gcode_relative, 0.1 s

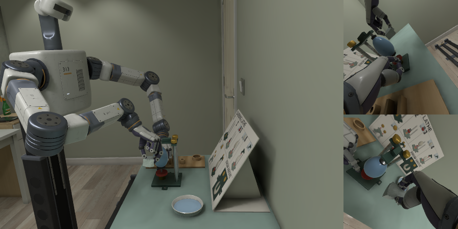R 489 -82 947, 1 -23 -97, 95 30 -6, 13, tips 15 30 124, 24 58 125, 7 59 125, -10 43 56, -22 42 51. L 455 111 821, 12 -32 -94, -33 88 -34, 0, tips 33 -78 95, 28 -110 121, 5 -40 64, -10 -37 59, -22 -38 54. Base. Camera 853 -913 1340, -30 93 -24, 95 29 -6

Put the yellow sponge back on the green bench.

T1 G91 G1 X2.5 Y-6.6 Z-8.9 A1.0 B0.9 C7.7 S0.1
